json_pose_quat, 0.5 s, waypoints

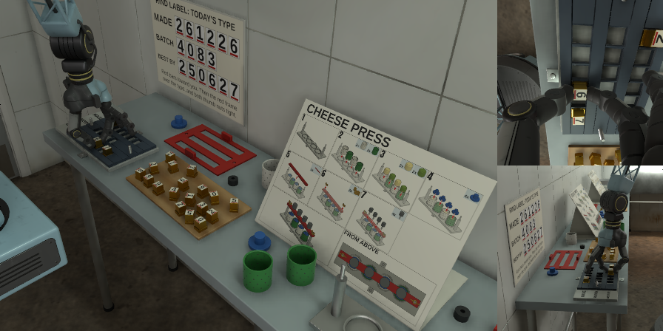R 499 380 45, 5 0 -100, 100 -3 5, 12, tips 0 -19 175, 30 95 176, 0 16 177, -30 94 176. Camera -25 -728 735, 59 58 -56, 71 -71 1
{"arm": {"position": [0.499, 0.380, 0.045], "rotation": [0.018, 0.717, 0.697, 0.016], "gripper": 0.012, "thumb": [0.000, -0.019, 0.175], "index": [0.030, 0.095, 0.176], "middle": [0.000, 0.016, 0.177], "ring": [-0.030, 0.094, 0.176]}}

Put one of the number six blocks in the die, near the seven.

{"arm": {"position": [0.499, 0.380, 0.046], "rotation": [0.018, 0.717, 0.697, 0.017], "gripper": 0.014, "thumb": [0.000, -0.020, 0.175], "middle": [0.000, 0.017, 0.178], "ring": [-0.030, 0.095, 0.176]}}
